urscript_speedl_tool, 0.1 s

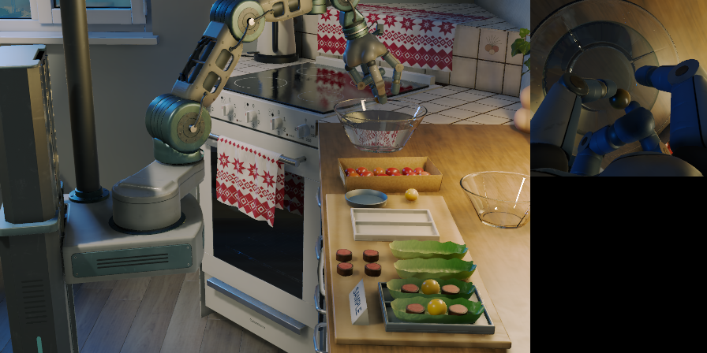R 282 431 1831, 38 93 4, 11 0 -99, 23, tips 0 -16 157, 39 0 158, 0 25 159, 23 0 98. Base. Camera 566, 0 33 94, 100 0 0

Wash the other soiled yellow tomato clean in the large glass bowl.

speedl(in_tool([0.000, 0.000, 0.000, 0.00, 0.00, 0.00]), a=5)
rq_move(243)
set_thumb([0.000, 0.000, 0.000])
set_index([0.000, 0.000, 0.000])
set_middle([0.000, 0.000, 0.000])
set_ring([0.000, 0.000, 0.000])
set_base([0.000, 0.000, 0.00])
